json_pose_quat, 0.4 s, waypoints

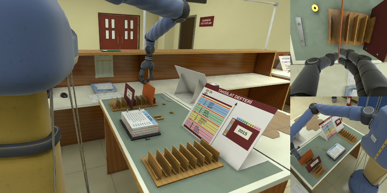R 784 -566 957, -3 13 -99, -28 95 13, 0, tips 0 -10 175, 15 9 178, -15 9 177. Base. Camera -664 -379 1333, 94 -12 -33, -12 -99 3
{"arm": {"position": [0.784, -0.566, 0.957], "rotation": [0.006, 0.140, -0.988, -0.066], "gripper": 0.000, "thumb": [0.000, -0.010, 0.175], "index": [0.015, 0.009, 0.178], "middle": [-0.015, 0.009, 0.177]}, "base": [0.000, 0.000, 0.000]}

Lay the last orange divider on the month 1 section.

{"arm": {"position": [0.780, -0.572, 0.997], "rotation": [0.003, 0.140, -0.988, -0.070], "thumb": [0.000, 0.011, 0.164], "index": [0.015, -0.010, 0.169], "middle": [-0.015, -0.008, 0.169]}}
